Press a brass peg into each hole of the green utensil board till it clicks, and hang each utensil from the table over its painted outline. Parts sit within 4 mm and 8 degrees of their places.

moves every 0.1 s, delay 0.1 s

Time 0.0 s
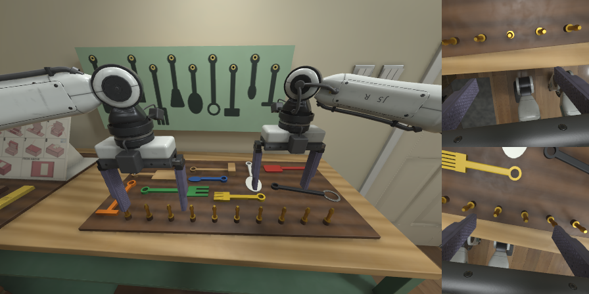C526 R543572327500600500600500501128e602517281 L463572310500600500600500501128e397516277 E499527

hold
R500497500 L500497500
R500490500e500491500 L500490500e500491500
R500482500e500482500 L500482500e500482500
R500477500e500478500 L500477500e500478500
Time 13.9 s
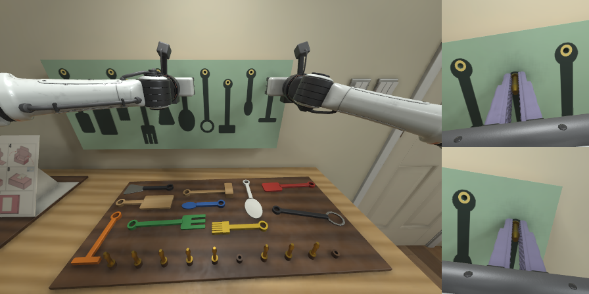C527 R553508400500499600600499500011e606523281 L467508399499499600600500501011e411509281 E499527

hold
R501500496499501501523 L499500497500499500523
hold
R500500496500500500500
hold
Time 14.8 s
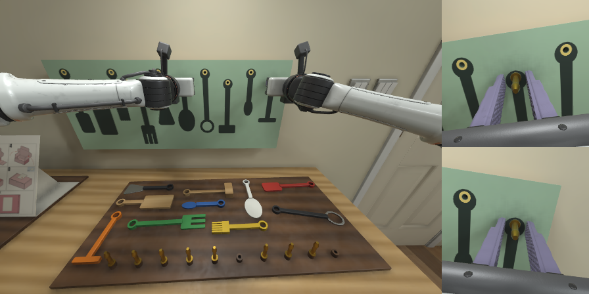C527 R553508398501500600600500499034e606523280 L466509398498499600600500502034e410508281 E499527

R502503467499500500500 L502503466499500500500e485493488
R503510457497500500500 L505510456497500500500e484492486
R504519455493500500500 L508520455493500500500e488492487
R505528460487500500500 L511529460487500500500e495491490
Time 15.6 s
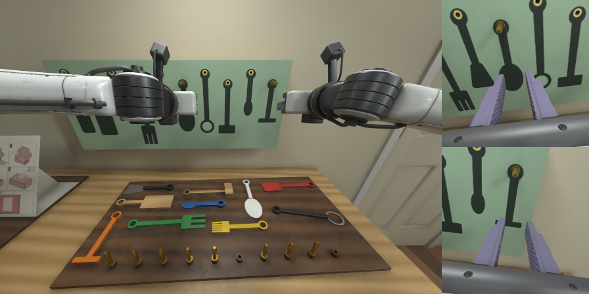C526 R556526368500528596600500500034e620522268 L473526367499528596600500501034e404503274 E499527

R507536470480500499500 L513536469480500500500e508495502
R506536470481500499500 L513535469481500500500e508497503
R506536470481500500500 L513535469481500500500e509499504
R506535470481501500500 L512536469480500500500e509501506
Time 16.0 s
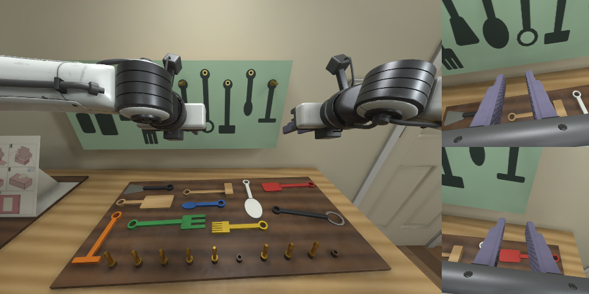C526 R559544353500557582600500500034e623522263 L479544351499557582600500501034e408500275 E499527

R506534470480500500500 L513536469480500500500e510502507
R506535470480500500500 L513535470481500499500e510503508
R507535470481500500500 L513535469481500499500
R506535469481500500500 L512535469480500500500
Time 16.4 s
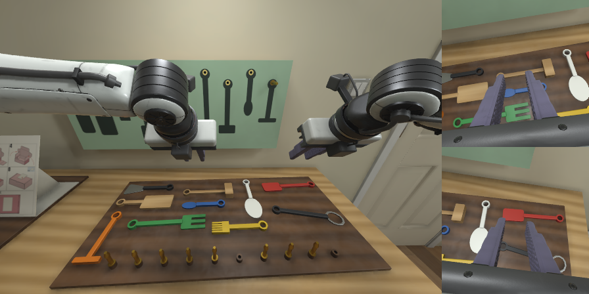C526 R561557341500576565600500500034e625523261 L484557339499576565600500501034e411501277 E499527

R506535469481500500500 L512535469480500500500
R506535470481500500500e501503499 L513534469481500499500
R506535470480500500500 L513534468481500499500
R506534470480500500500 L512534469481500500500
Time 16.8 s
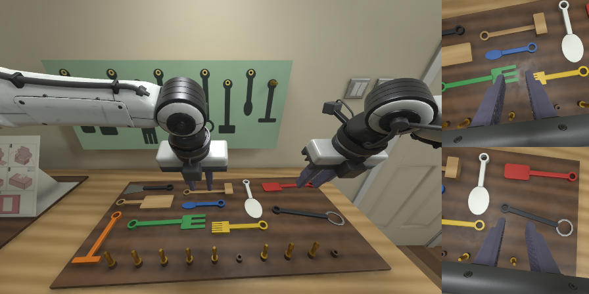C526 R564573327500592540600500500034e626525260 L490573325499592539600500501034e416506282 E499527

R506534471481500500500 L512535470481501500500e512515512
R506534471481500500500 L512535470481500499500
R506535471483500500500 L512535471483500499500
R505537474486500499500 L511537473486500499500
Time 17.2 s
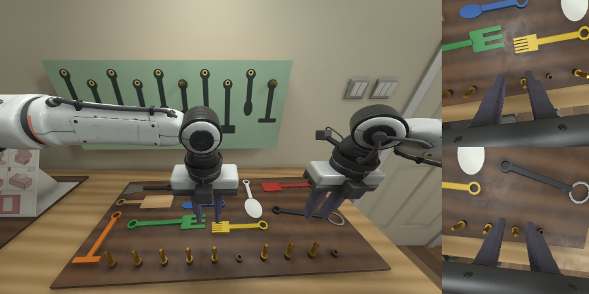C526 R566588314499599512600500500034e626529261 L495588311500599512600500501034e421513288 E499527

R504532480490499499500 L509532479491500500500
R502521489 L504521489496500500500
R501511496499500500500 L502510496
R500504499
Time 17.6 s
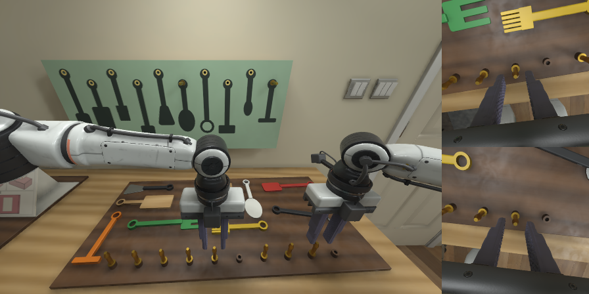C526 R568600307500600500600500501034e627534261 L498600304500600500600500501034e425522292 E499527

L500501500
hold
hold
R500510500 L499510501
R500521500e501504500 L499521501e501507502
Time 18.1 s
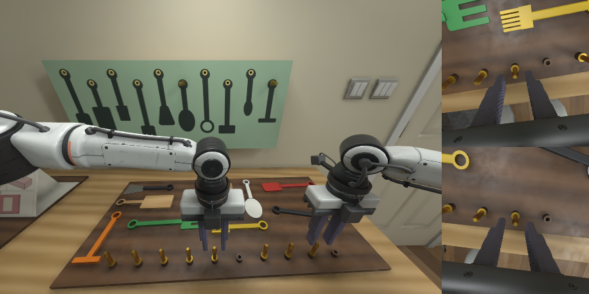C526 R568601307500600500600500501034e627534261 L498601304500600500600500501034e425522292 E499527

R500526500e500505501 L500526501
R500525500 L500525500
R500520500 L500521500
R500513501 L500514500
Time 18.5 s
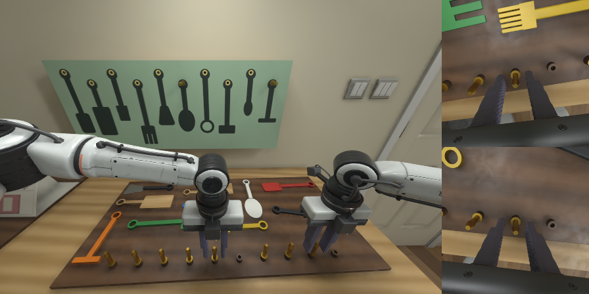C526 R568612306500600500600500501034e627537262 L498612304500600500600500501034e426527293 E499527

R500507500 L500506500
L500502500
hold
R500500500500500500466 L500500500500500500466
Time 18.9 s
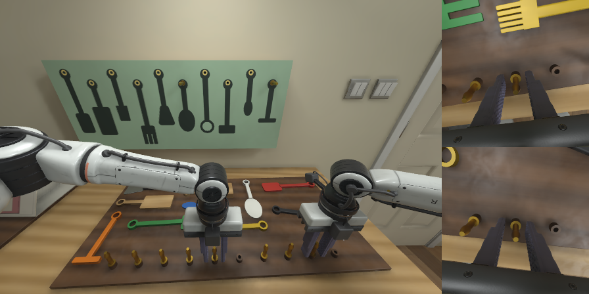C526 R568615306500600500600500501034e627538262 L498615304500600500600500501034e426528294 E499527

hold
hold
hold
hold
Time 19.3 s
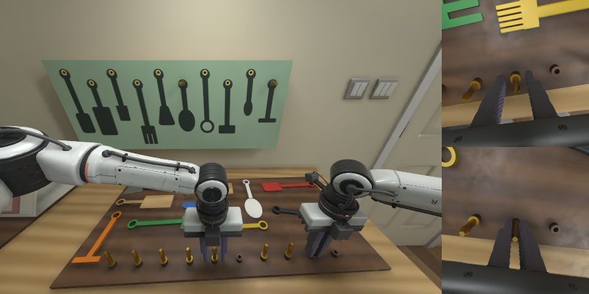C526 R568615306500600500600500501011e627538262 L498615304500600500600500501017e426528294 E499527

hold
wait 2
R500498500 L500499500
R500490500 L500490500
R500479501 L500479501
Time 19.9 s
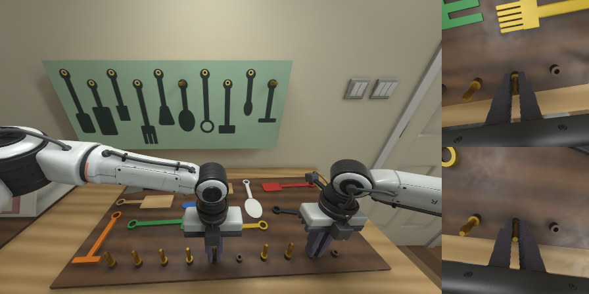C526 R568615306500600500600500501011e627538262 L498615304500600500600500501011e426528294 E499527

R498469504502500500500 L497469504501500500500
R495462509504500500500 L493462510504500500500
R492458517509500500500 L489457517509500500500e489474489
R490457523514500500500 L485456523513500501500e486471486
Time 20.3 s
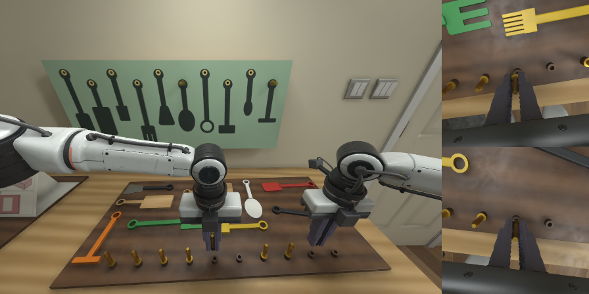C526 R566599310500600505600500501011e627533262 L496600307500600505600500501011e422519290 E499527

R488458526516500501500 L482458527516500501500e483474484
R487459528517500501500e495484502 L481459530518500500500e482478484
R486460530518500500500e494484503 L481460530518500500500e482481484
R486460530519500500500e493486504 L481460531518500501500e483484484
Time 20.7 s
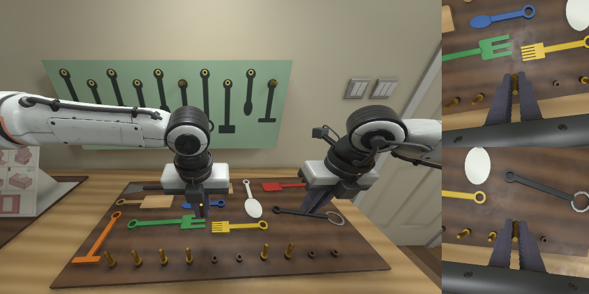C526 R561581321500596530600500501011e624526263 L488581320500595530600500501011e414509283 E499527

R486461530518500500500e493488505 L480460532518500501500e483487484
R486460531518500501500e492488506 L480460531518500500500e482489483
R485461532518500501500 L479461532518500500500
R486461531518500500500 L479461532519500501500
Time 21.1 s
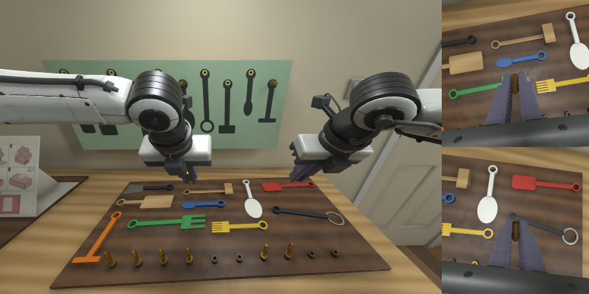C526 R556565333499586552600500501011e622522265 L480565332500586552600500501011e408505278 E499527

R486461532519500500500 L479461532519500501500
R485461531519500500500 L479461532518500500500
R485461531518500500500 L479461533518500500500e486499488
R486461532518500501500 L479461533519500500500e487500489
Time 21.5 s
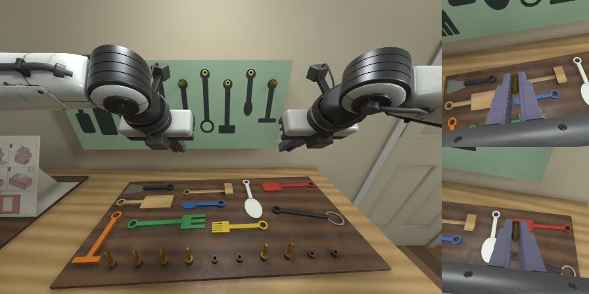C526 R549548347500568573600500501011e617518269 L471548346500568573600500500011e400504272 E499527

R486461532519500501500 L479461533519500500500e488503491
R485461532519500500500 L479462533518500500500
R485462532518500500500 L479462533518500500500
R485462532518500500500 L479462533519499500500
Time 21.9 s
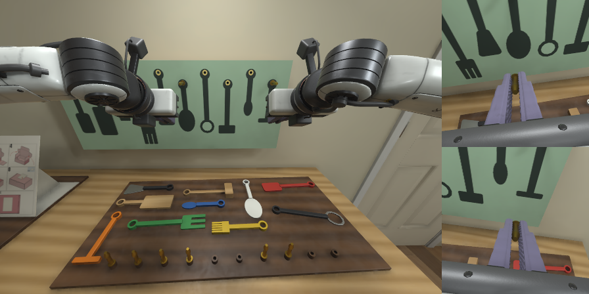C526 R543531362500546589600500500011e611515273 L462530361500545589600500500011e394505268 E499527

R486462532518500500500 L480462533519499500500
R487463533518500501500 L480463533518500500500e495507500
R487464534518499501500 L480463535517500501500e497507502
R487465535517499500500 L481465536516500501500e500508506
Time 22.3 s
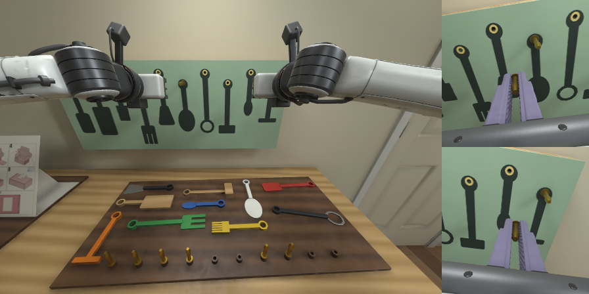C526 R537514376500520598600500500011e604514279 L453514376499519598600500501011e392509268 E499527

R488471535513500500500 L484472534512500500500e504506508
R491479531508500500500 L488480530508500500500e507504509
R495488521504500500500 L494488521e507503508
R499496512 L499495512e505501505
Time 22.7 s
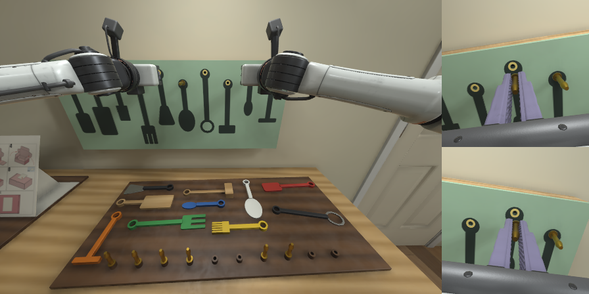C526 R532501391499501600600500501011e594514284 L445501391499501600600500501011e394511271 E499527

R501500505 L500498504e502499501
R500500501
hold
hold
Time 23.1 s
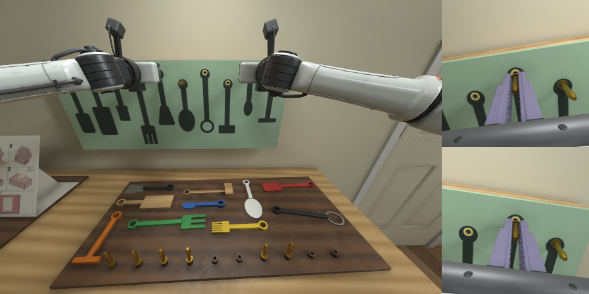C526 R531500395499500600600500501011e592514286 L445500394499500600600500501011e395511272 E499527

R500500502500499500500 L500500502
R500500505500498500500 L500499505
R500500506 L500499506
R500500505 L500500505
R499500505 L500500505
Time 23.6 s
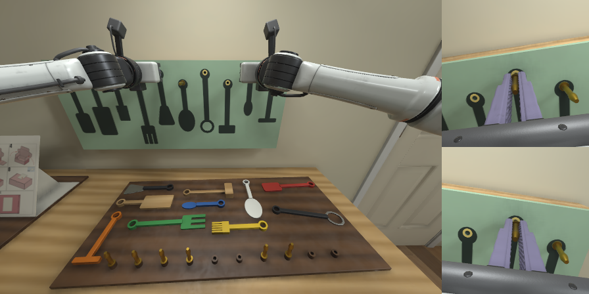C526 R531500396498500600600500502011e592515286 L445500396499500600600500501011e396511273 E499527

R500500506 L500500506
R500500504
hold
hold
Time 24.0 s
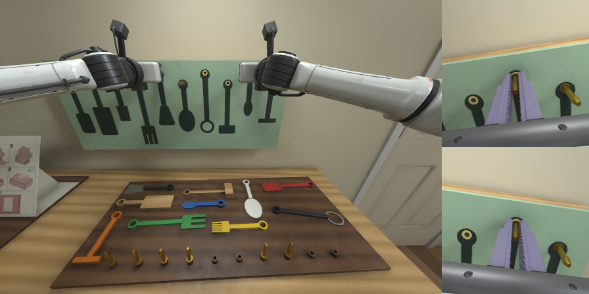C526 R531500398498500600600500502011e591515287 L445500398499500600600500501011e397511275 E499527

R501501508 L500502507
R501502513 L500503512
R500504515 L500504515
R500505517 L499505516
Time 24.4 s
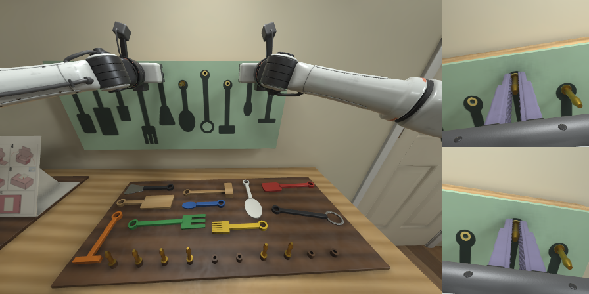C526 R531500400498500600600500502011e590516288 L445500400499500600600500501011e398512276 E499527

R500506516 L499507515
R500505512500500500500 L499506512
R500503506 L499504506
R500501499 L499502499e496496495
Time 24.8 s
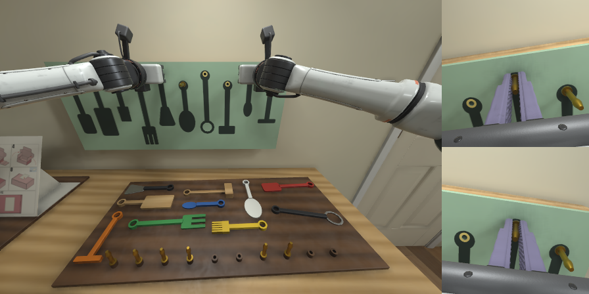C526 R531500402498499600600500502011e589516289 L445500401499500600600500501011e399513278 E499527

R500501497 L499502497e497496495
R500500497 L499501496
R500500497 L500500497500500500500
hold
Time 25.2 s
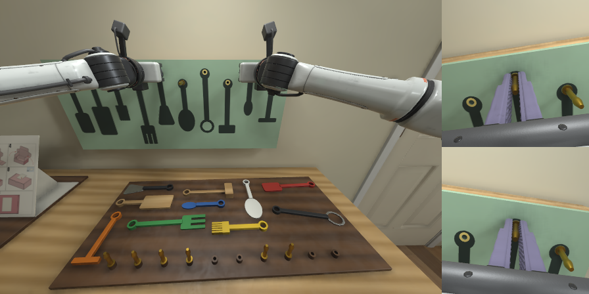C527 R531499400498499600600500502011e590515286 L445500399499500600600500501011e398511274 E499527

hold
R500500496500500500523 L500499496500500500523
hold
R500500496
hold
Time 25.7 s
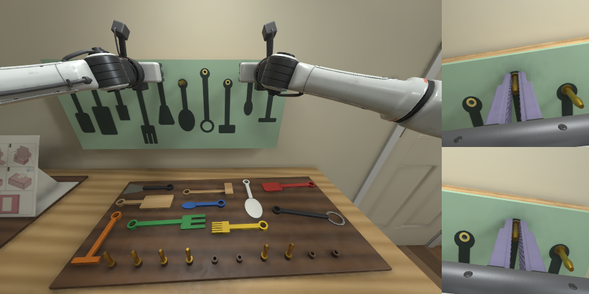C527 R531500400498499600600500502013e590515286 L445500399499500600600500501011e398511274 E499527

L500499496
hold
R500501499 L500501499
R501500487 L500501487
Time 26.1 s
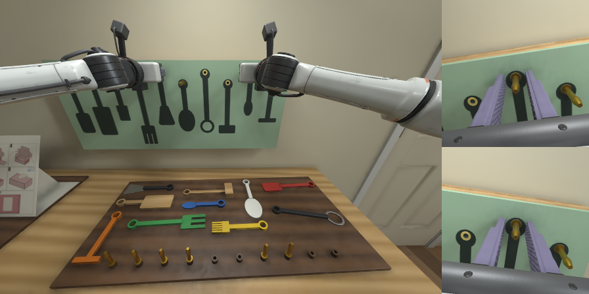C527 R531500399498499600600500502034e591515286 L445500398499500600600500501034e397511274 E499527

R501500473e514493491 L501501473
R502506461498500500500 L503507460498500500500
R504517455495500500500 L506515454496500500500e482498480
R507528457490500500500 L511526457490500500500e488494483
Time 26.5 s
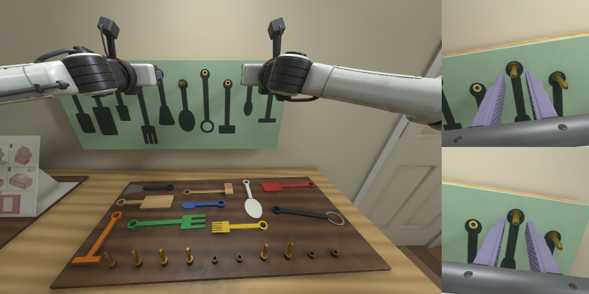C526 R532502386497501600600500503034e597514283 L446502385500502600600500500034e391512270 E499527

R508536463484500500500 L514535463484500500500e495492489
R508539467481500500500 L514539467481500500500e500492494
R507539469480500499500 L514541468480500500500e503492497
R508539470480500499500 L515540468480500499500e505491499
